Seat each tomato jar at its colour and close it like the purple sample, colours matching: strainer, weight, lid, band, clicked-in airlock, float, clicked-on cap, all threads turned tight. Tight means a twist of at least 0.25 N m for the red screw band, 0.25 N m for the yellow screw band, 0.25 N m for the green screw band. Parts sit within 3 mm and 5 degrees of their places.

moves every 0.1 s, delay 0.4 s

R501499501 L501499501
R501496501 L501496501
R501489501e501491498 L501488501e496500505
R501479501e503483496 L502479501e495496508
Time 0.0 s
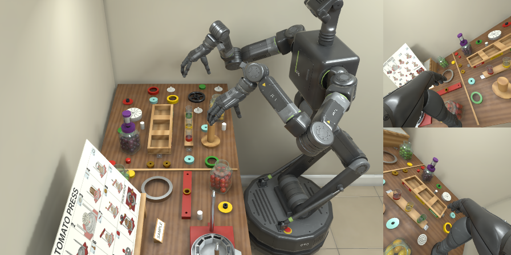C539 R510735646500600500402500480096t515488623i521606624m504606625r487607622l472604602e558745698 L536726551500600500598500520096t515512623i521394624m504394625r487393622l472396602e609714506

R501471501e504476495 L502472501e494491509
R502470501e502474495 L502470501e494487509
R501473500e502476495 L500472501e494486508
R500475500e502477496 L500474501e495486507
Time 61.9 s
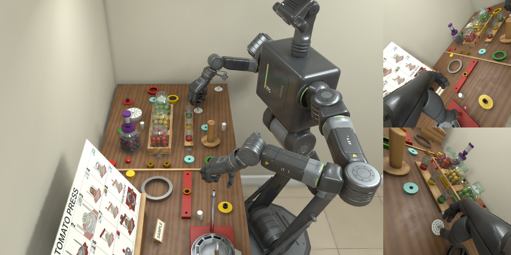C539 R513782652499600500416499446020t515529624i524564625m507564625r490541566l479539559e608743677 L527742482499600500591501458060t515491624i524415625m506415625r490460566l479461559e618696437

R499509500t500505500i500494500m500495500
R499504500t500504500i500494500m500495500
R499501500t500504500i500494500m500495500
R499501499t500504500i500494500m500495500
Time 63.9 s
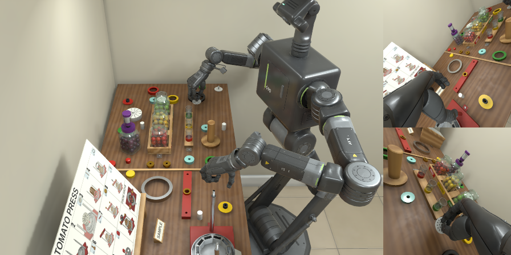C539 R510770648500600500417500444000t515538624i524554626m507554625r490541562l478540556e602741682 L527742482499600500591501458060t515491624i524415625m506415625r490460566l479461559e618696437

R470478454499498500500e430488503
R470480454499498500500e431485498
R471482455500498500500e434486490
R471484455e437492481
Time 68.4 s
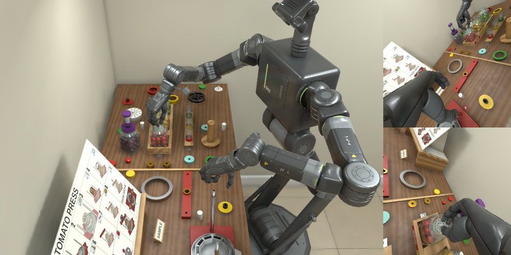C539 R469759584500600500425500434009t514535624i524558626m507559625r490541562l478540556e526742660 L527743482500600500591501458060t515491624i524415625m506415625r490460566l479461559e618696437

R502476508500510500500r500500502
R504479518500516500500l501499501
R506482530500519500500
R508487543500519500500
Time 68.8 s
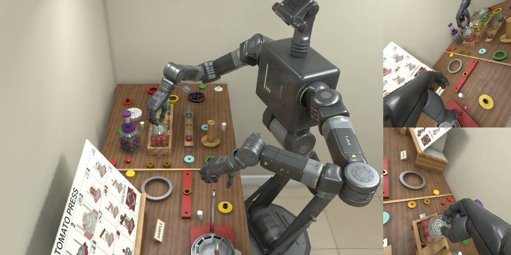C539 R469757584500600500425500434011t514534624i524561626m507560625r490541564l478540558e525742660 L527743482500600500591501458060t515491624i524415625m506415625r490460566l479461559e618696437

R510491552500518500500
R512495557500517500500
R513498558501515500500e534488540
R515501557501514499500e539488538
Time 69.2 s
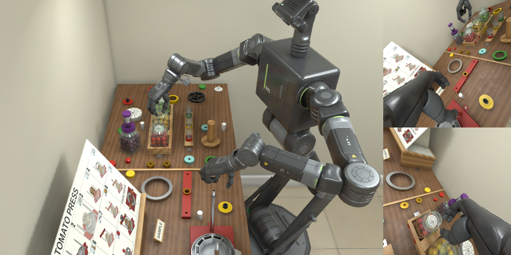C539 R470748592500600500412500452020t515529624i524564625m507565625r490541566l479539559e525739662 L527743482500600501591501458060t515491624i524415625m506415625r490460566l479461559e618696437

R516503555501513499500e543491533
R517504555500512500500e548496526
R519506554500512500500e551506517 L500500500
R522508554500512500500e553514508
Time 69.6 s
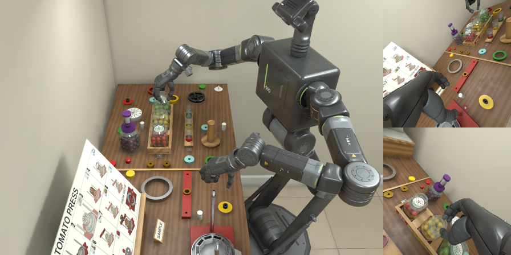C539 R475747614499600500404499472020t515529624i524564625m507565625r490541566l479539559e536735677 L527743482500600501591501458060t515491624i524415625m506415625r490460566l479461559e618696437

R524509553501512499500e553518501
R526510551501511499500
R529510550501511499500
R531513548501511500500
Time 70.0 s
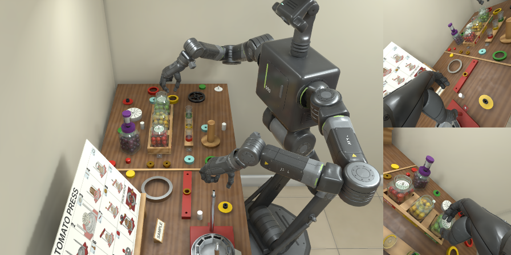C539 R481748633499600499401499487020t515529624i524564625m507565625r490541566l479539559e554734688 L527743482500600501591501458060t515491624i524415625m506415625r490460566l479461559e618696437

R533514546501512500500
R535515544500512500500
R537515543500512499500
R538516540500511499500
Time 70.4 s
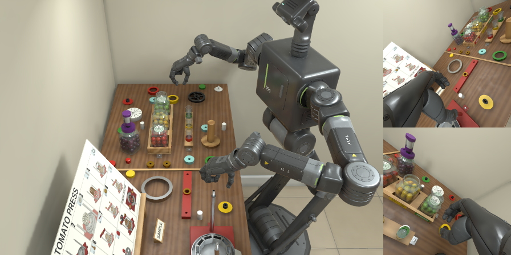C539 R492752655500600500400500504020t515529624i524564625m507565625r490541566l479539559e575741687 L527742483500600500591501458060t515491624i524415625m506415625r490460566l479461559e618696437

R539517538501511499500
R540518537501512500500
R540519536501513500500
R541520534500514500500
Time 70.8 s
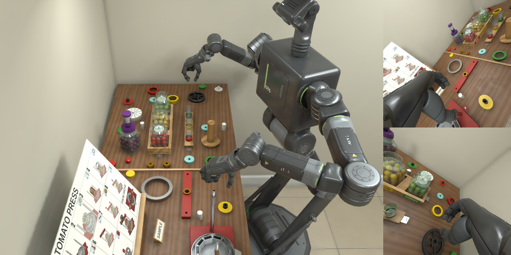C539 R504757671499600499402499518020t515529624i524564625m507565625r490541566l479539559e596745680 L527742483500600500591501458060t515491624i524415625m506415625r490460566l479461559e618696437

R541522533500515499500
R539524530500516499500
R535527527500518499500
R528526522501519500500
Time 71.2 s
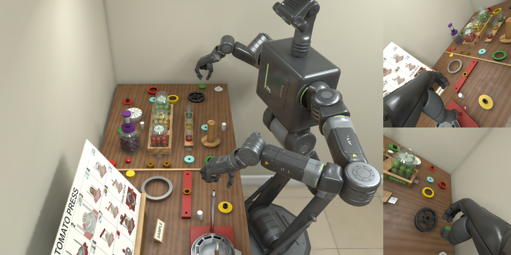C539 R522765687499600500407499536020t515529624i524564625m507565625r490541566l479539559e615746669 L527742483499600500591501458060t515491624i524415625m506415625r490460566l479461559e618696437

R518523514501518500500
R508517507500514500500
R502510502
hold
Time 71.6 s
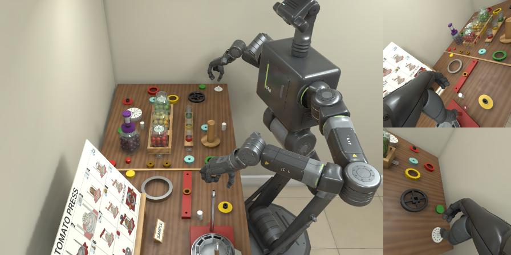C539 R536774698500600500415500553020t515529624i524564625m507565625r490541566l479539559e626746657 L527742482499600500591501458060t515491624i524415625m506415625r490460566l479461559e618696437

R499500500
hold
hold
hold
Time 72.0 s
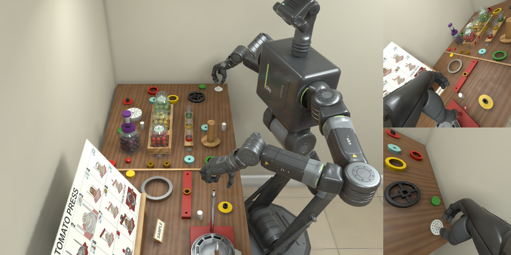C539 R541781702499600500427500568020t515529624i524564625m507565625r490541566l479539559e626750649 L527743482499600500591501458060t515491624i524415625m506415625r490460566l479461559e618696437

hold
R498500499
R497500499
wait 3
R499506500
R499512500t500502500i500499500m500498500
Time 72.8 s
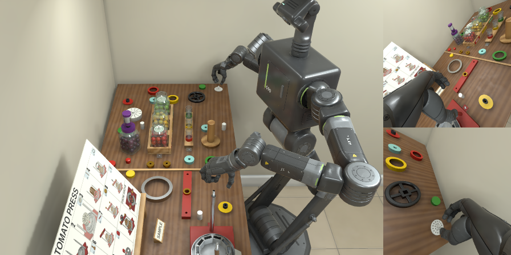C539 R541781702500600500427500568020t515529624i524564625m507565625r490541566l479539559e626751649 L527742482499600500591501458060t515491624i524415625m506415625r490460566l479461559e618696437

R499516500t500505500i500496500m500496500
R499515500m500496500
R498510500t500504500i500496500m500496500
Rt500504500i500496500m500496500
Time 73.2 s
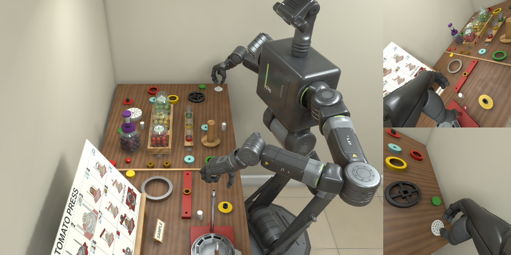C539 R541783702500600500427500568020t515529624i524564625m507565625r490541566l479539559e625751649 L527742482499600500591501458060t515491624i524415625m506415625r490460566l479461559e618696437

R499501500i500496500m500495500
R499501500t499504500i500496500m500495500
Rt499504500i500496500m500495500
Rt500504500i500496500m500495500
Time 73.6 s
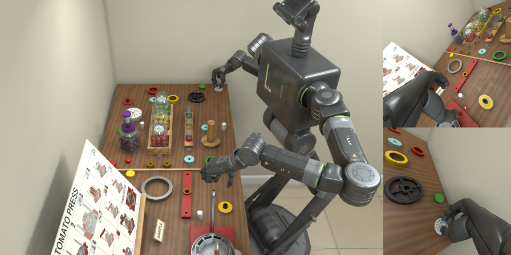C539 R541788702500600500427500568011t515534624i524560625m507560625r490541566l479539559e625752646 L527742482499600500591501458060t515491624i524415625m506415625r490460566l479461559e618696437

Rt500499500i500496500m499500500
Rt500503499i499499500m499498499r500500499
Rt500504498i499500499r500500497l500500498
R499495500t500505499i499499499m500497499
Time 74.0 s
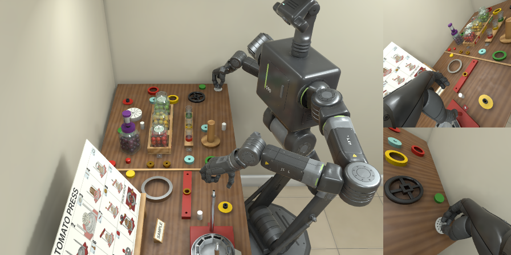C539 R541788702500600500427500568002t515538624i524555625m507555625r490541566l479539559e625752646 L527742482499600500591501458060t515491624i524415625m506415625r490460566l479461559e618696437

R499487500r500500497l500500498
R494477498500497500500l500501498
R487471494500492499500
R476467489500487500500r499501499
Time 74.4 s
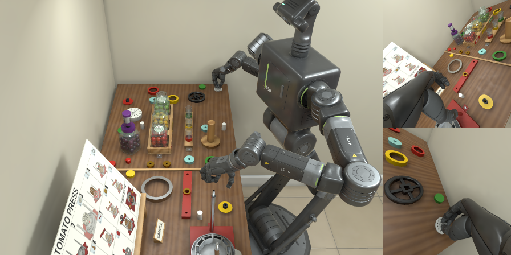C539 R541788702500600500427500568000t515539624i523554625m506553625r490541564l479539558e625752646 L527742482499600500591501458060t515491624i524415625m506415625r490460566l479461559e618696437

R465467484500486500500
R457469480500487500500
R453473477500489500500
R453475475500491500500
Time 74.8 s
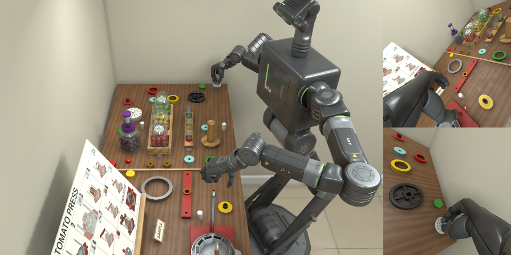C539 R539781701500600500424500565000t515539625i523554625m506553625r491541562l479540556e625750651 L527742482499600500591501458060t515491624i524415625m506415625r490460566l479461559e618696437

R453476473500491500500
R455477471500492500500
R455479469500492500500
R457480467500492500500
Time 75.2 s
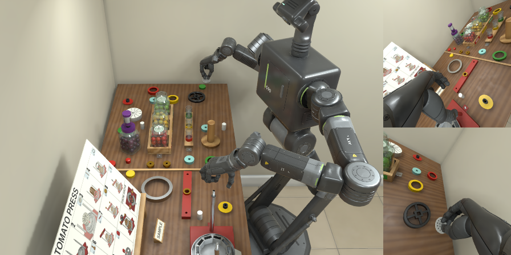C539 R522768692500600500413500550000t515539625i523554625m506553625r490541562l478540556e615749664 L527742482499600500591501458060t515491624i524415625m506415625r490460566l479461559e618696437

R458481465500492500500
R460482462499492500500
R462483458499492500500
R466484455500492500500
